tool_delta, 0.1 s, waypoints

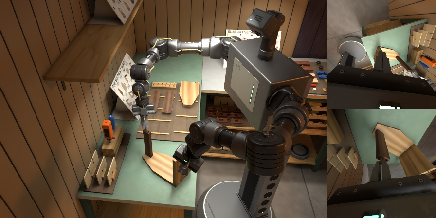R -127 1024 1071, 5 93 -37, 99 0 13, 6. L 45 956 737, -26 95 16, -80 -31 52, 0. Base. Camera 1264, -2 65 76, 100 3 0

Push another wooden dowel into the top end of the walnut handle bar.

R502495501500501499494 L500500500500500500505 B500500500
